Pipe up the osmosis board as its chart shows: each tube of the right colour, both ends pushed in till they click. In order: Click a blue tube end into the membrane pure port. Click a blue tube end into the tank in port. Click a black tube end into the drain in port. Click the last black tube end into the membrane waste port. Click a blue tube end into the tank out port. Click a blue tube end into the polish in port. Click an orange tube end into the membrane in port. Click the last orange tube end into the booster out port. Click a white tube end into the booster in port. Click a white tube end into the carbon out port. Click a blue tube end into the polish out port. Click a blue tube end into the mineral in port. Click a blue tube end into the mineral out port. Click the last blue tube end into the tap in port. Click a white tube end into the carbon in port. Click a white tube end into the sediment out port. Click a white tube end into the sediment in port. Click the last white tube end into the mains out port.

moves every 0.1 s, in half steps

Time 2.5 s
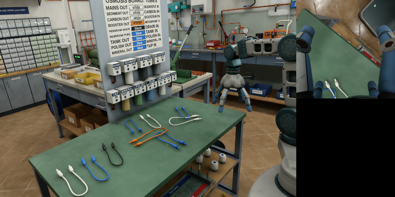C520 R597610503500600500422500437160t500407658i593500658m500593658r407500658e627533438

hold
R500494500
R500480500e500482500
R500464500e500464500
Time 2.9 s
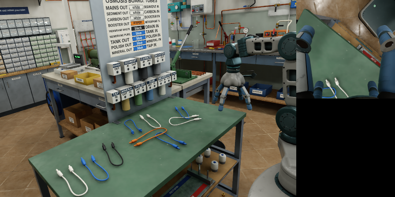C520 R597607503500600500422500437160t500407658i593500658m500593658r407500658e627532438

R500452500e500454500
R500450500e500456500
R500452500e500458500
R500462500e500458500
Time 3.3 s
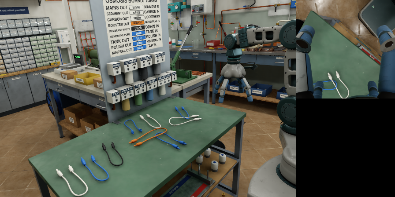C520 R597596503500600500422500437160t500407658i593500658m500593658r407500658e627523438

R500480500e499466502
hold
hold
hold
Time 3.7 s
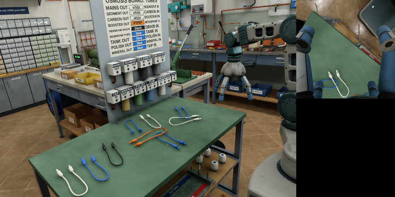C520 R597595503500600500422500437160t500407658i593500658m500593658r407500658e627519439

hold
hold
B494500500
B480500500
B466500500
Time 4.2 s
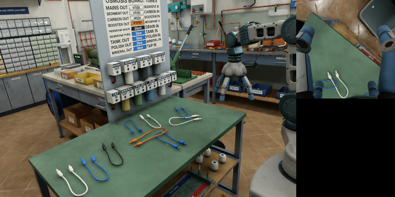C520 R599595501500600500422500437160t500407658i593500658m500593658r407500658e629519436

B460500500
R501498498 B464500500
B477500500
B491500498
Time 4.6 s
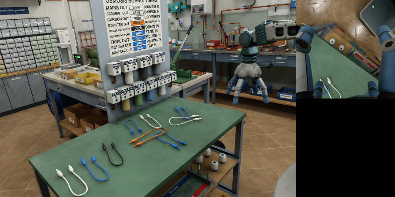C520 R609595489500600500422500437160t500407658i593500658m500593658r407500658e638519424

B499500493
B501500486
B500500477
B500500468
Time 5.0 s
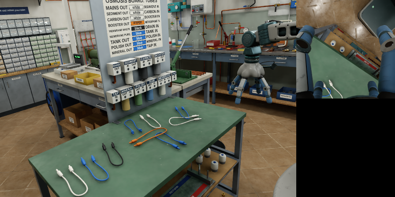C520 R613595490500600500420500440160t500407658i593500658m500593658r407500658e641519424

R502500501 B500500461
B500500454
B500500448
B501500441
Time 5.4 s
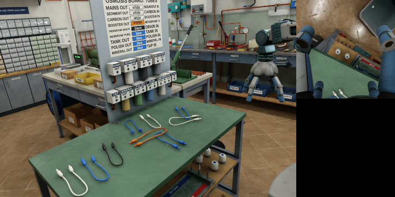C520 R630595492500600500413500452160t500407658i593500658m500593658r407500658e649519423

R502500501 B500500436
B500500431
B500500427
B500500424
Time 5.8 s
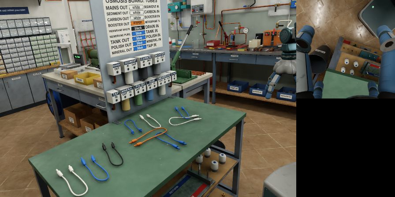C520 R657595490500600500404500471160t500407658i593500658m500593658r407500658e660519419

B500500421
B500500418
B500500417
B500500417
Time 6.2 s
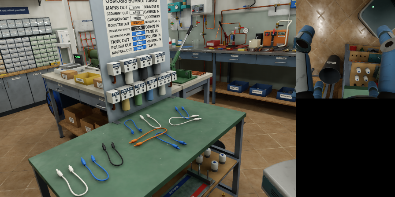C520 R687595482500600500400500495160t500407658i593500658m500593658r407500658e673519412

B500500417
B500500418
B500500420
B500500423
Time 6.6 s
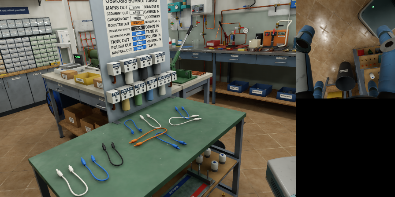C520 R714595466500600500402500519160t500407658i593500658m500593658r407500658e683519401

B500500427
B500500432
B500500437
B500500442
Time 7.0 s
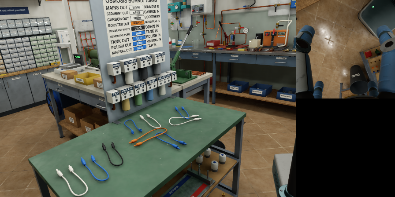C520 R733595447500600500408500539160t500407658i593500658m500593658r407500658e690519391

B500500449
B500500456
B500500463
R499500502 B500500470
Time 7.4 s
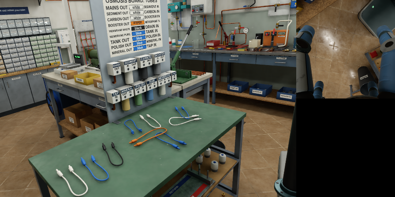C520 R743595433500600500414500552160t500407658i593500658m500593658r407500658e693519383

B500500478
B500500486
R497500501
B509500499
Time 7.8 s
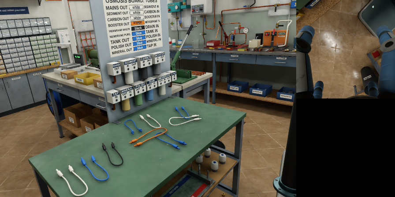C520 R746595428500600500417500556160t500407658i593500658m500593658r407500658e693519380

B523500501
R504502506 B535500500
B537500500
B529500500
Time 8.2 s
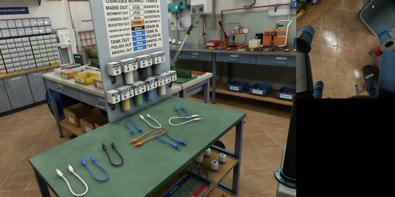C520 R754595439500600500417500556160t500407658i593500658m500593658r407500658e700519391

B514500501
B504500504
B502500510
B505500519
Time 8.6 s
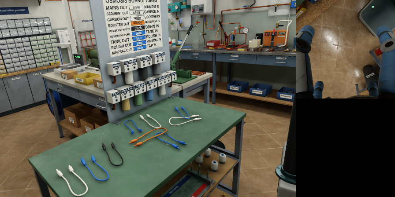C520 R755595443500600500416500555160t500407658i593500658m500593658r407500658e703519395

B507500527
R499500504 B509500535
B511501541
B513501548
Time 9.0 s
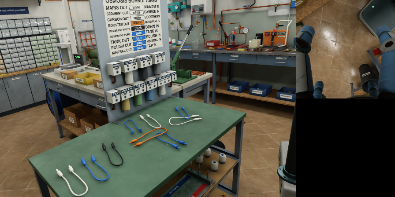C520 R750595457500600500411500546160t500407658i593500658m500593658r407500658e703519404

B515501553
B517501558
B518501564
R499500502 B519501569
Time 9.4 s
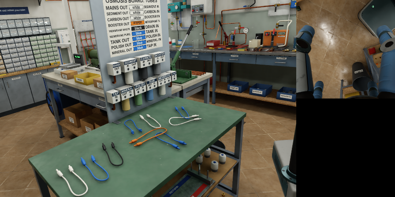C520 R738595481500600500405500530160t500407658i593500658m500593658r407500658e701519420

B520502573
B521502576
B522502578
R498500499 B523502579
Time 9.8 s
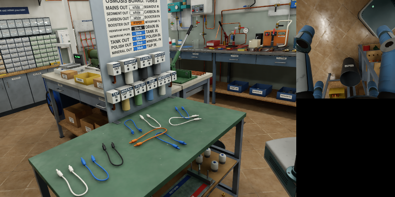C520 R716595508500600500400500507160t500407658i593500658m500593658r407500658e694519440

B523502582
B523502583
B523502583
B523502581
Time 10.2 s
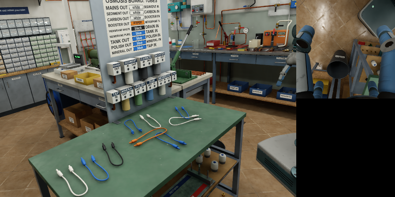C520 R685595530500600500402500482160t500407658i593500658m500593658r407500658e681519459

B523502580
B522502578
B521502575
B520502571
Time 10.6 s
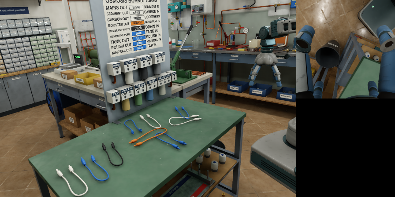C520 R652595544500600500409500459160t500407658i593500658m500593658r407500658e665519474

B519502567
B518502563
B516501558
B514501552
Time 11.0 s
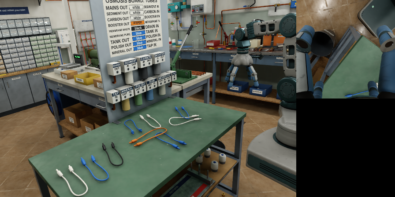C520 R624595550500600500419500442160t500407658i593500658m500593658r407500658e650519483

B512501546
R502500501 B511501540
B509501533
B507501525
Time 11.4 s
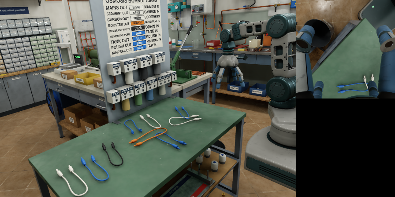C520 R605595550500600500426500432160t500407658i593500658m500593658r407500658e640519488

B505501518
R503498499 B503501511
B503501505
B508501501
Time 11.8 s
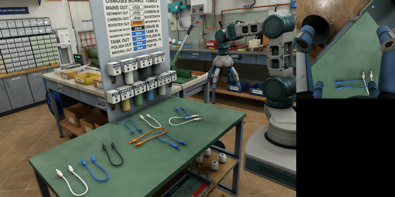C520 R600595550500600500429500430160t500407658i593500658m500593658r407500658e636519489

B515501500
R497502503 B514501497
hold
hold
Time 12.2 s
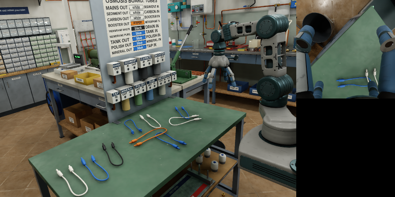C520 R597595554500600500429500430160t500407658i593500658m500593658r407500658e633519492

hold
hold
hold
hold
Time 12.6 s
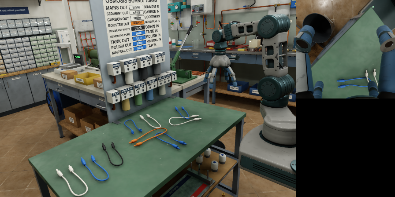C520 R597595554500600500429500430160t500407658i593500658m500593658r407500658e633519492

hold
hold
hold
hold
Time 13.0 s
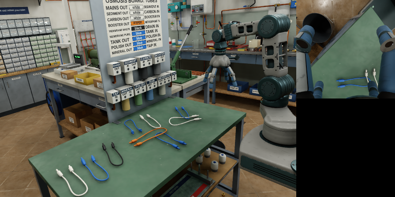C520 R597595553500600500429500430160t500407658i593500658m500593658r407500658e633519492

R489488496513488505500t500511500i490500500m500490500r510500500 B500500500
R475476493525474507500t500512500i488500500m500488500r512500500
R453480487532458505500t500511500i489500500m500489500r511500500
R433498486532448501500t500510499i490500499m500490499r510500499
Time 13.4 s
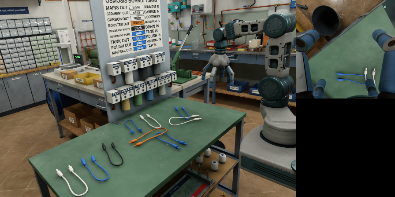C520 R592592552495599514442509419145t500418658i582500658m500582658r418500658e636518485

R420514486531442496500t500511500i489500500m500489500r511500500
R418522485529440491500t500511500i489500500m500489500r511500500
R418528485529442485500t500512500i489500500m500489500r511500500
R416534485528442480500t500511500i489500500m500489500r511500500
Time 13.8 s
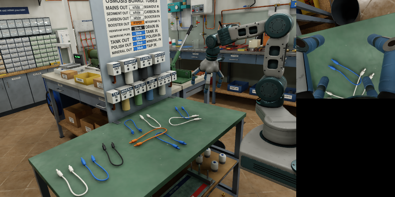C520 R575596550491594532482530406119t500432658i570500658m500570658r430500658e633518484

R419536483529442479500t500511500i489500500m500489500r511500500
R423536485528444474500t500512500i489500500m500489500r511500500
R428540487527446472500t500512500i489500500m500489500r511500500
R430544488529448468500t500512500i488500500m500488500r512500500
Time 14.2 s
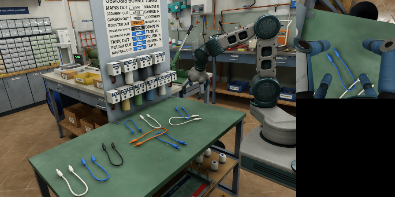C520 R558603548492588547527547416092t500447658i558500658m500557658r442500658e620518487

R439546486527450465500t500512500i488500500m500488500r512500500
R449548488528452463500t500512500i488500500m500488500r512500500
R462548493526458465500t500513500i487500500m500487500r513500500
R476542496520466469500t500506500i487500500m500487500r513500500
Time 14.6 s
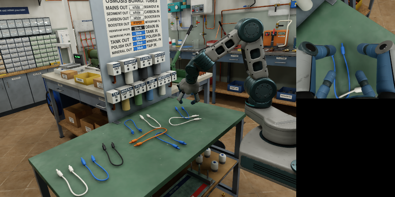C520 R547613546495579561565549442063t500462658i544500658m500544658r456500658e602520487

R489526496511482481500t500506500i488500500m500488500r512500500
R496510499505494493500i494500500m500494500r506500500
Rt500504499i496500499m500496499r504500499
R502500501t500501500
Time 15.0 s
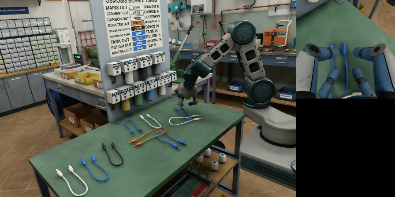C520 R546616546496576564574545451046t500468657i533500658m500533658r467500658e597522486

hold
hold
R499512515497502501500t500505500i496500500m500496500r504500500
R499522527
R499530533496502501500t500506499i496500500m500496500r504500500
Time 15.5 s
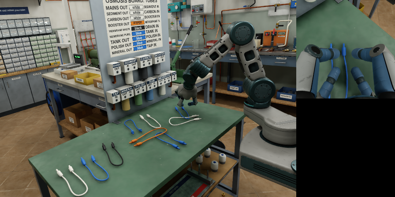C520 R546619548497577563573545449039t500471658i530500657m500530657r470500657e595523488

R498532529i496500500m500496500r504500500
R498536525496502501500t500503499i497500499m500497499r503500499
R498538518t500501500i498500500m500498500r502500500
R500538513t500502500i496500499m500496499r504500499
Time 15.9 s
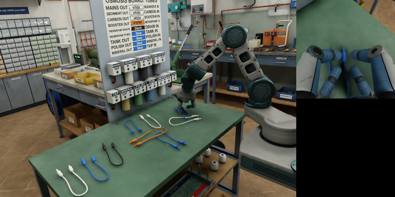C520 R545626554498579561573543447032t500475657i526500657m500526657r474500657e590526492

R500534506t500500501i499500501m500499501r501500501
R499526502t500502499i497500499m500497499r503500499
R502516501t500499501i501500501m500501501r499500501
Rm500504502r496500502
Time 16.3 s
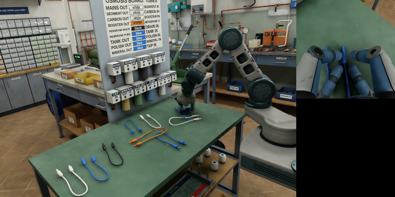C520 R545631555497579562572544447025t500476657i524500657m500520655r479500655e587527493

R502510501m500506503r494500503
Rm500508504r493500504
Rm500509504r492500504
Rt500506499i495500500m500502503r498500503
R500508500m500500502r500500502
R501506498t500506500i495500500r501500502
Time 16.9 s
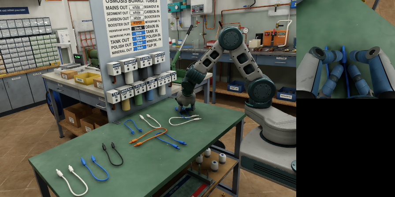C520 R545631554497579561572544447021t500479657i522500658m500519656r481500656e587527493

R501506498t500505500i495500500m500499502r502500502
R501506498t500505500i495500500m500499502r502500502
R501508496t500505500i495500500m500498501r502500501
R501508496t500505500i495500500m500498501r503500501
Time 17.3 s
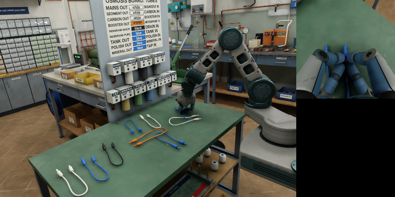C520 R545631554497579562572544447011t500485657i517500658m500515656r485500657e587527492

R501508496t500505500i495500500m500497501r503500501
R501508496t500505500i495500500r503500501
Rt500505500i495500500m500501501r504500500
Rt500506500i494500500r500500499
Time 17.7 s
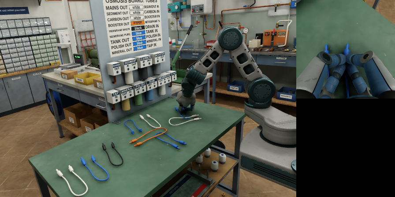C520 R545631553497579562572545447005t500489658i512500658m500514657r487500658e587527492

Rt500507499i493500499m500502500r500500499
Rt500508499i492500499
R499502496t500508498i491500498
R498496493t500508496i490500495m500496499r505500498
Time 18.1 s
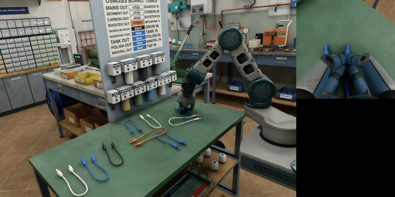C520 R545631553497579562572544447004t500491661i511500661m500515657r486500657e587527492

R495486490t500511494i486500492m500491497r510500496
R492476487
R491468484
R488468485t500509495i488500494m500493497r508500497
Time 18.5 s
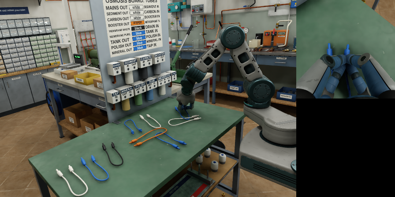C520 R544627551497579561573544447002t500492660i511500660m500513657r487500658e589526490

R490472488
R493480491
R498490495t500510495i487500494r509500496
R499496497t500511495i486500493m500491496r510500495
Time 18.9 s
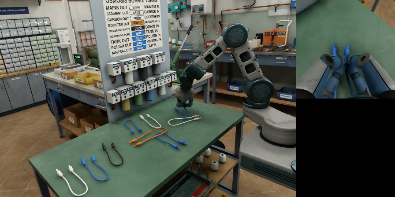C520 R542622549497579561573544447003t500492660i511500660m500514658r487500658e590524489

Rt500512494i484500492m500490495r511500494
Rt500511495i486500493m500491496r510500495
Rt500510495i488500494m500493497r508500496
R500500500499502502500
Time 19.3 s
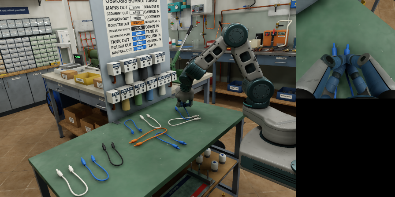C520 R542622549497579561573544447002t500492660i511500660m500513658r487500658e590524489

R503496499498514512500
R505492498495526526500
R509486493493536536500
R515482488491544542500t500511494i486500493m500492496r510500495
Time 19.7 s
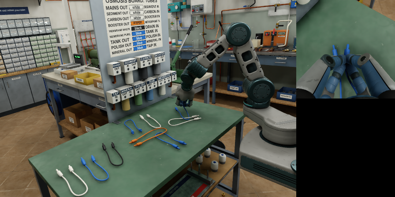C520 R543621548494580560555552435002t500492660i511500660m500513658r487500658e594523489

R519480483490548545500t500512494i485500492m500490495r511500495
R522480480487548547500t500513493i483500491m500489494r512500494
R524480481487548548500i482500490m500488494r514500493
R523480478485548548500t500514492i480500489m500486493r515500492
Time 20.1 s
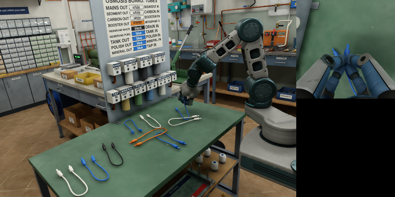C520 R547616544487581556510558419002t500492660i511500660m500513657r488500658e606520487

R523478477484550545500t500511494i486500493m500492496r509500495
R525478477482550544500
R525478477481548546500
R527478478481546546500i485500492r510500495
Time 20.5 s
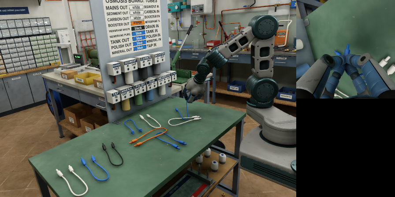C520 R552612539478582553462543418002t500492660i511500660m500513657r487500658e620518485

R527478478479546546500i486500493
R527480478477548545500e573500497
R525480477476546544500e572500496
R528478476473546546500
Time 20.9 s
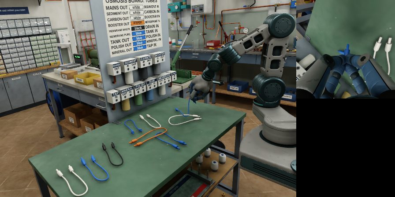C520 R558607534468581549427512433002t500492660i511500660m500513657r487500658e636518484

R523478477471546545500
R525480477472544543500e564500481
R527480478470544542500e558494468
R528478476469544544500e558496463
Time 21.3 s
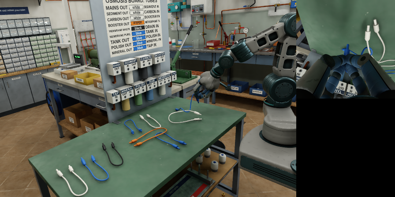C520 R563603529458579545411474462002t500492660i511500660m500513657r487500658e650518480

R523478477467544543500e558500463
R523482478466542541500e555502465
R527480478464542542500e553502464
R527480478464542542500e552504463
